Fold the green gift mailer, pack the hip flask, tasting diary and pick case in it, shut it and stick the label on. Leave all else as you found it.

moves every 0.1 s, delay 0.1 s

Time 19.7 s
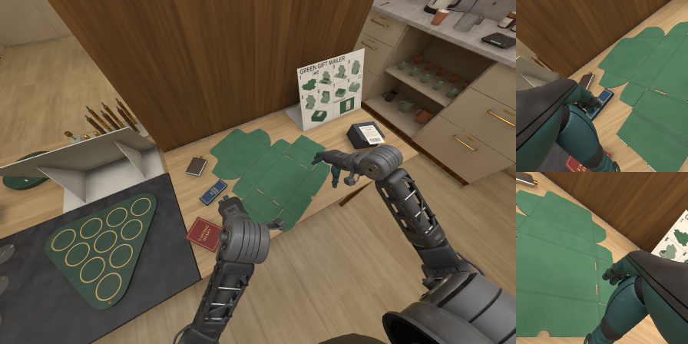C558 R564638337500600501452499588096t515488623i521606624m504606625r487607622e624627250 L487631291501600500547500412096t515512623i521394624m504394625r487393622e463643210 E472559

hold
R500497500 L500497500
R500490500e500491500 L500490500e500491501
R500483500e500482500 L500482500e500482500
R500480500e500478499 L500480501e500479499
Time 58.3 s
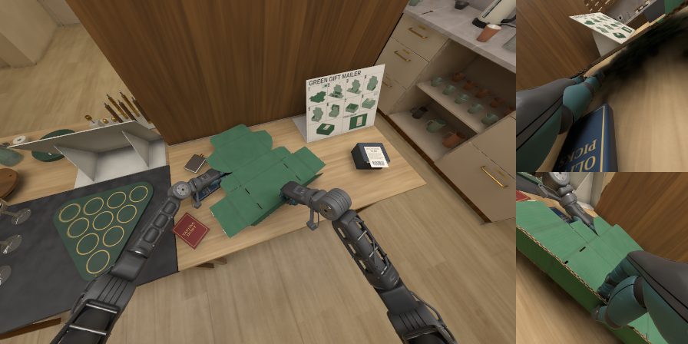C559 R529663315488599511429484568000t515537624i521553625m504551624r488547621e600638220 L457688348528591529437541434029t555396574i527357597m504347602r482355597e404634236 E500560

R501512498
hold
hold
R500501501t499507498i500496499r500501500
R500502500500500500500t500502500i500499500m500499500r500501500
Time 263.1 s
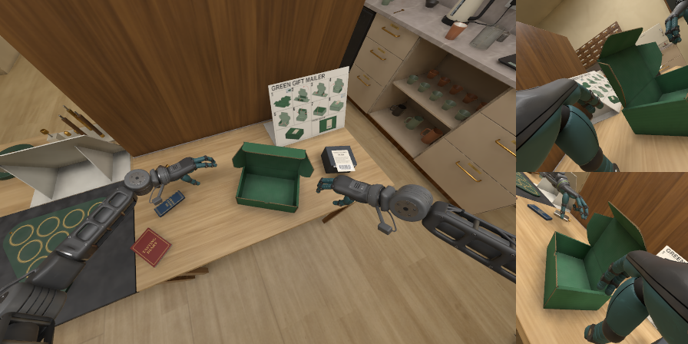C559 R561638310480597516425474561055t515512625i524582625m507582626r490540566e643575220 L447651337554581525437558448096t515511623i524397625m506395625r490460566e377613232 E500560

L482500502494482500500
L483500503494483500500
L484501503494484501500
L488500503496487501500
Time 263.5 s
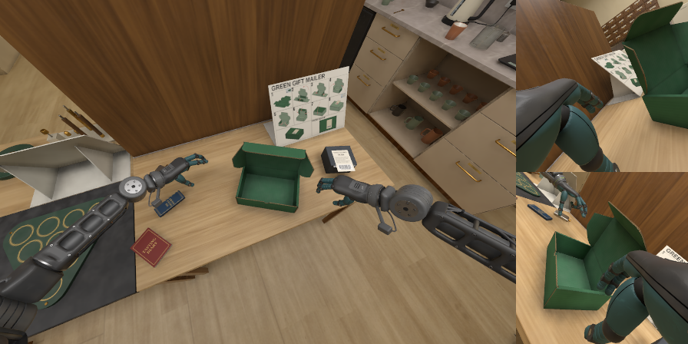C559 R561638310480597516425474561055t515512625i524582625m507582626r490540566e643575220 L439651338546584530453552428096t515510623i524396625m506395625r490460566e371606228 E500560

L492499502498491500500
L494500501498494500500
L495500501498494500500
L494500502498494500500
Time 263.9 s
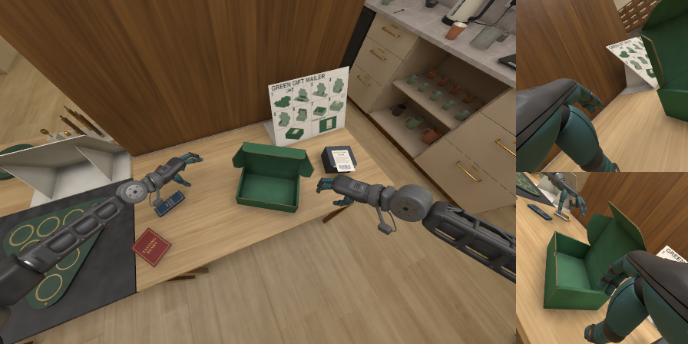C559 R561638310480597516425474561055t515512625i524582625m507582626r490540566e643575220 L435652339541585533464548420096t515510623i524396625m506395625r490460566e366595229 E500560

L495499501498495500500
L496500499497494500500e498499496
L494501500497493500500
L491501501497491500500
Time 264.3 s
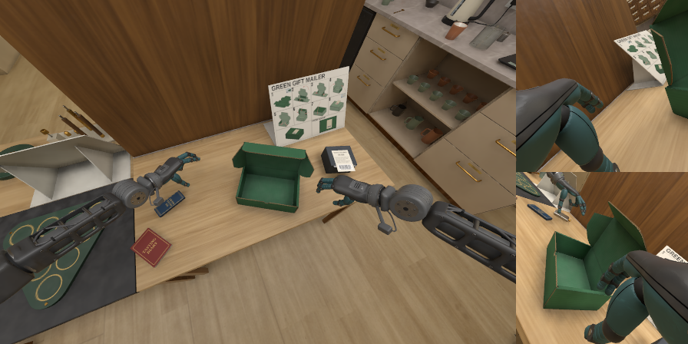C559 R561638310480597516425474561055t515512625i524582625m507582626r490540566e643575220 L433651339538586533470545416096t515510623i524396625m506395625r490460566e365591230 E500560

L491501502497491500500
L490501502496490500500
L486501503495486500500
L483501503494483501500
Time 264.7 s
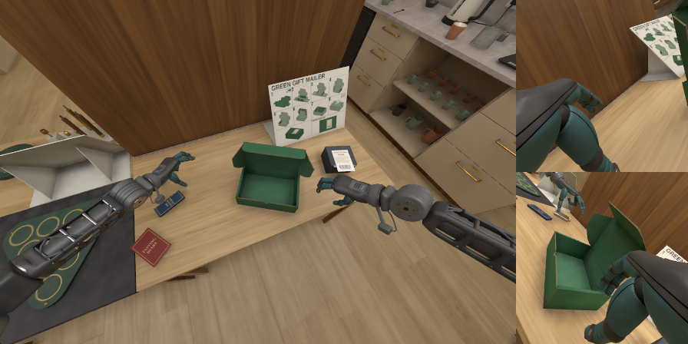C559 R561638310480597516425474561055t515512625i524582625m507582626r490540566e643575220 L429652340533588533483540410096t515510623i524396625m506395625r490460566e367599225 E500560

L482501503494482501500
L483501504494482500500e506512498
L483501504494482500500e506510501
L483500504494482501500e508511503
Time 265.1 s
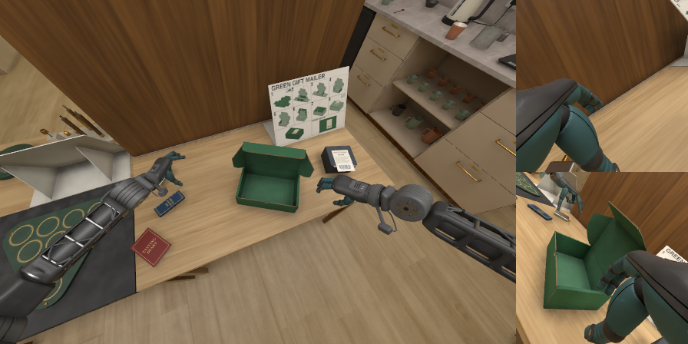C559 R561638310480597516425474561055t515512625i524582625m507582626r490540566e643575220 L419652342523592533511531406096t515510623i524396625m506395625r490460566e370607222 E500560

L484502503493483501500e509512505
L483502504493483500500e509511507
L483502504494482500500e509510509
L483502504494482501500
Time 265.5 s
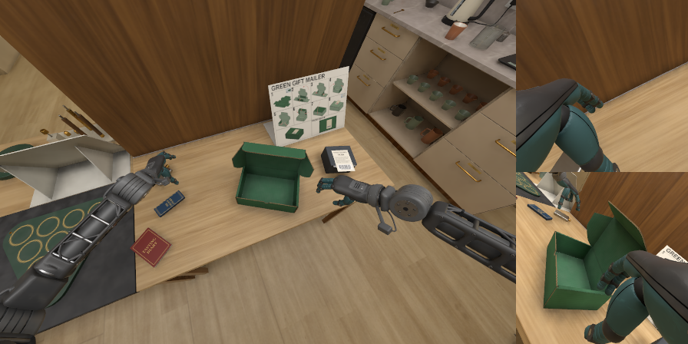C559 R561638310480597516425474561055t515512625i524582625m507582626r490540566e643575220 L413653343515595529533522408096t515510623i524396625m506395625r490460566e373611224 E500560

L483504504493483501500
L483505504493483501500
L483506504494482501500
L483506504494482501500
